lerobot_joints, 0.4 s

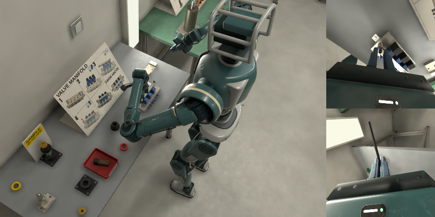R joints 64 77 -96 131 -151 54 -18, 411 -287 121, 57 5 -82, -82 -5 -58, 5. L joints 53 35 -72 109 -120 95 101, 397 119 93, 1 1 -100, 55 -84 0, 17. Torso joints 483. Base. Camera -90 896 1419, 22 -50 -84, -87 -49 7
{"right_j1.pos": 64.5, "right_j2.pos": 76.9, "right_j3.pos": -96.3, "right_j4.pos": 130.6, "right_j5.pos": -150.9, "right_j6.pos": 54.0, "right_j7.pos": -18.3, "right_grip.pos": 4, "left_j1.pos": 53.3, "left_j2.pos": 34.5, "left_j3.pos": -71.9, "left_j4.pos": 108.7, "left_j5.pos": -120.0, "left_j6.pos": 95.3, "left_j7.pos": 101.3, "left_grip.pos": 15, "t1.pos": 483.1, "forward.pos": 0.0, "left.pos": 0.0, "turn_left.pos": 0.0}

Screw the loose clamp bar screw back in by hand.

{"right_j1.pos": 64.4, "right_j2.pos": 76.8, "right_j3.pos": -96.3, "right_j4.pos": 130.6, "right_j5.pos": -151.0, "right_j6.pos": 54.0, "right_j7.pos": -18.2, "right_grip.pos": 0, "left_j1.pos": 49.1, "left_j2.pos": 33.2, "left_j3.pos": -66.9, "left_j4.pos": 108.5, "left_j5.pos": -122.9, "left_j6.pos": 98.3, "left_j7.pos": 132.1, "left_grip.pos": 2, "t1.pos": 483.1, "forward.pos": 0.0, "left.pos": 0.0, "turn_left.pos": 0.0}
